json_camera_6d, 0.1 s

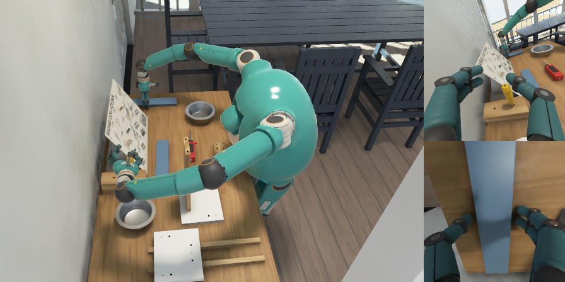R -375 -228 2071, -3 73 69, 12 69 -72, 78, tips 0 -48 145, 12 47 147, -12 47 147. L -329 40 1381, -20 -55 81, 90 23 37, 40, tips 0 29 145, 12 -27 146, -12 -28 146. Base. Camera 1283, 4 -73 -68
{"right": {"position": [-0.375, -0.228, 2.071], "rotation": [0.992, -0.063, 0.112, 0.125, 0.685, -0.718], "gripper": 0.078, "thumb": [0.000, -0.048, 0.145], "index": [0.012, 0.047, 0.147], "middle": [-0.012, 0.047, 0.147]}, "left": {"position": [-0.329, 0.040, 1.381], "rotation": [0.391, -0.803, -0.450, 0.899, 0.229, 0.374], "gripper": 0.040, "thumb": [0.000, 0.029, 0.145], "index": [0.012, -0.027, 0.146], "middle": [-0.012, -0.028, 0.146]}, "base": [0.000, 0.000, 0.000]}

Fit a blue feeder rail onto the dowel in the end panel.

{"right": {"position": [-0.376, -0.225, 2.072], "rotation": [0.992, -0.062, 0.114, 0.125, 0.686, -0.717], "gripper": 0.078, "thumb": [0.000, -0.048, 0.146], "index": [0.012, 0.048, 0.147], "middle": [-0.012, 0.047, 0.147]}, "left": {"position": [-0.329, 0.040, 1.380], "rotation": [0.391, -0.803, -0.450, 0.899, 0.229, 0.374], "gripper": 0.040, "thumb": [0.000, 0.029, 0.145], "index": [0.012, -0.027, 0.146], "middle": [-0.012, -0.027, 0.146]}, "base": [0.000, 0.000, 0.000]}
